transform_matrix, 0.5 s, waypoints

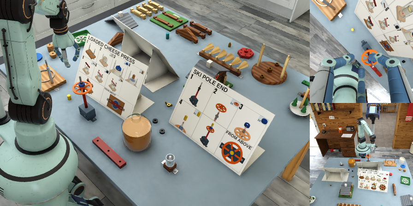R 264 197 299, 0 -2 -100, 35 -94 2, 40, tips 0 -28 147, 24 14 146, -24 14 147. Base. Camera -300 -893 1169, 51 50 -70, 70 -72 0
matrix: 0.938 0.346 0.005 0.264 0.346 -0.938 -0.016 0.197 -0.001 0.017 -1.000 0.299; gripper: 0.040; thumb: 0.000 -0.028 0.147; index: 0.024 0.014 0.146; middle: -0.024 0.014 0.147
base: 0.000 0.000 0.000

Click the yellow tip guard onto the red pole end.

matrix: 0.700 0.714 0.004 0.265 0.714 -0.700 -0.008 0.279 -0.003 0.008 -1.000 0.220; index: 0.025 0.014 0.146; middle: -0.024 0.015 0.147
